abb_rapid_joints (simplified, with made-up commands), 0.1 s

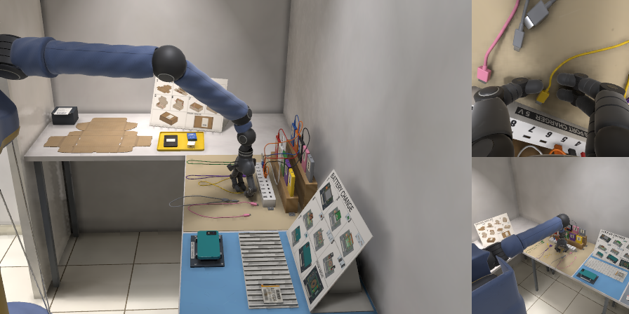R joints 51 97 -95 70 -48 19 35, 302 -1052 2, 3 2 -100, 81 58 3, 22, tips 0 -23 158, 15 20 160, -15 22 160. Torso joints 845. Base. Camera -1539 -1182 1012, 91 8 -42, 10 -99 3
MoveAbsJ [50.6,97.1,-94.8,70.1,-47.6,19.0,34.6], v10, fine, tool0;
g_MoveTo 22.0;
Set_thumb [0.0,-23.5,157.7];
Set_index [15.2,19.9,160.0];
Set_middle [-15.2,22.1,159.9];
Set_torso [845.1];
Set_base [0.0,0.0,0.0];

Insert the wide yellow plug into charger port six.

MoveAbsJ [50.9,97.2,-94.8,70.2,-47.8,18.8,37.5], v20, fine, tool0;
g_MoveTo 12.3;
Set_thumb [0.0,-16.5,155.7];
Set_index [15.2,14.9,158.0];
Set_middle [-15.2,19.1,157.9];
